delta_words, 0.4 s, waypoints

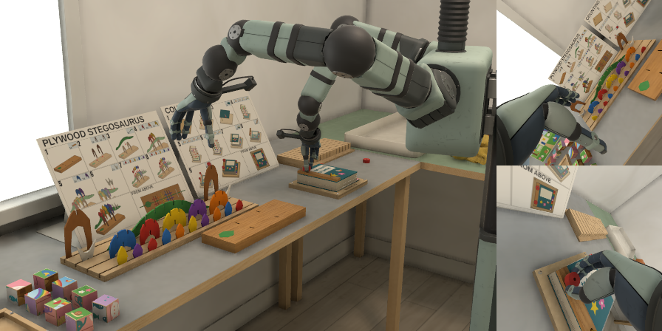R 186 622 2002, -2 100 0, 26 1 97, 19, tips 11 23 104, 20 56 105, 5 53 105, -8 36 47. L -113 369 1389, 0 100 -1, 68 -1 -73, 81, tips 13 10 103, 18 -89 104, 3 -89 105, -11 -90 102. Base. Camera 694, 0 30 96, 100 0 0

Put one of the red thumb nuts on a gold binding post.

R down 2 tipaway 1 cw 53 tipright 1 close 14t504513496i499494498m501494498r500499500 L away 1 tipaway 0 B500500500
